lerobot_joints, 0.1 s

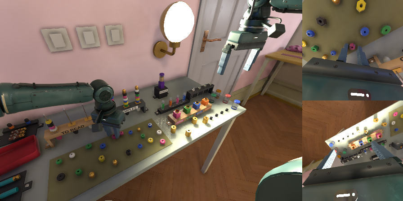R joints -23 126 27 82 -57 94 -171, 439 -444 1032, 0 0 -100, 0 100 0, 110. L joints 99 14 -110 85 101 -73 35, 482 23 790, 1 -1 -100, 54 84 0, 27. Torso joints 265. Base. Camera 113 -26 1208, 77 -24 -59, -30 -96 0
{"right_j1.pos": -23.1, "right_j2.pos": 126.3, "right_j3.pos": 27.2, "right_j4.pos": 81.8, "right_j5.pos": -57.2, "right_j6.pos": 93.8, "right_j7.pos": -171.2, "right_grip.pos": 100, "left_j1.pos": 99.0, "left_j2.pos": 13.6, "left_j3.pos": -110.2, "left_j4.pos": 84.6, "left_j5.pos": 100.5, "left_j6.pos": -72.7, "left_j7.pos": 35.0, "left_grip.pos": 25, "t1.pos": 265.1, "forward.pos": 0.0, "left.pos": 0.0, "turn_left.pos": 0.0}

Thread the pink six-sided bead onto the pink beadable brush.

{"right_j1.pos": -23.1, "right_j2.pos": 126.3, "right_j3.pos": 27.2, "right_j4.pos": 81.8, "right_j5.pos": -57.2, "right_j6.pos": 93.8, "right_j7.pos": -171.2, "right_grip.pos": 100, "left_j1.pos": 98.0, "left_j2.pos": 13.5, "left_j3.pos": -110.5, "left_j4.pos": 84.3, "left_j5.pos": 99.7, "left_j6.pos": -72.0, "left_j7.pos": 34.8, "left_grip.pos": 25, "t1.pos": 265.2, "forward.pos": 0.0, "left.pos": 0.1, "turn_left.pos": 0.0}
